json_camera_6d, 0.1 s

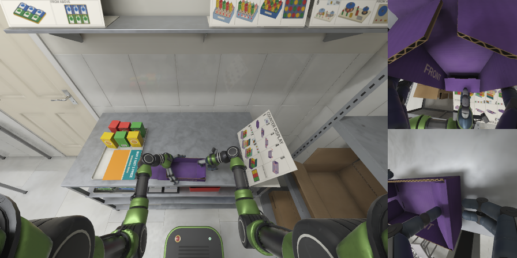R 72 248 915, -38 56 74, 93 26 28, 33, tips 0 -27 130, 12 24 131, -12 24 131. L -84 258 897, 69 59 42, 27 -74 61, 126, tips 0 93 133, 12 -90 137, -12 -79 143. Base. Head 0 50. Camera 1748, 0 -64 -77
{"right": {"position": [0.072, 0.248, 0.915], "rotation": [0.034, -0.790, 0.613, 0.926, 0.256, 0.279], "gripper": 0.033, "thumb": [0.000, -0.027, 0.130], "index": [0.012, 0.024, 0.131], "middle": [-0.012, 0.024, 0.131]}, "left": {"position": [-0.084, 0.258, 0.897], "rotation": [-0.674, 0.309, 0.670, 0.267, -0.744, 0.612], "gripper": 0.126, "thumb": [0.000, 0.093, 0.133], "index": [0.012, -0.090, 0.137], "middle": [-0.012, -0.079, 0.143]}, "base": [0.000, 0.000, 0.000], "head": [0.000, 0.880]}

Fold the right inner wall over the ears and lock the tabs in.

{"right": {"position": [0.074, 0.256, 0.926], "rotation": [0.035, -0.792, 0.610, 0.988, 0.119, 0.097], "gripper": 0.033, "thumb": [0.000, -0.026, 0.130], "index": [0.012, 0.024, 0.131], "middle": [-0.012, 0.024, 0.131]}, "left": {"position": [-0.083, 0.259, 0.898], "rotation": [-0.673, 0.311, 0.671, 0.270, -0.741, 0.614], "gripper": 0.126, "thumb": [0.000, 0.093, 0.133], "index": [0.012, -0.089, 0.137], "middle": [-0.012, -0.080, 0.143]}, "base": [0.000, 0.000, 0.000], "head": [-0.001, 0.880]}
